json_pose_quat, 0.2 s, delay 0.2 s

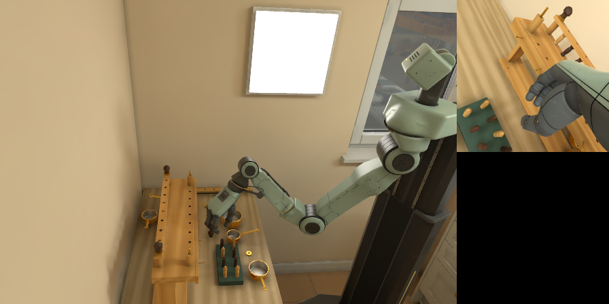R 602 -266 238, -4 -8 -100, 99 15 -5, 29, tips 20 32 149, 31 80 150, 8 80 150, -14 49 80. Base. Camera 1056 593 1147, -41 -76 -51, -89 45 5
{"arm": {"position": [0.602, -0.266, 0.238], "rotation": [0.013, 0.650, 0.759, -0.043], "gripper": 0.029, "thumb": [0.020, 0.032, 0.149], "index": [0.031, 0.080, 0.150], "middle": [0.008, 0.080, 0.150], "ring": [-0.014, 0.049, 0.080]}, "base": [0.000, 0.000, 0.000]}

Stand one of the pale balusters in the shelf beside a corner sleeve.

{"arm": {"position": [0.606, -0.205, 0.155], "rotation": [-0.001, 0.557, 0.831, -0.007], "middle": [0.008, 0.081, 0.150], "ring": [-0.014, 0.049, 0.079]}}
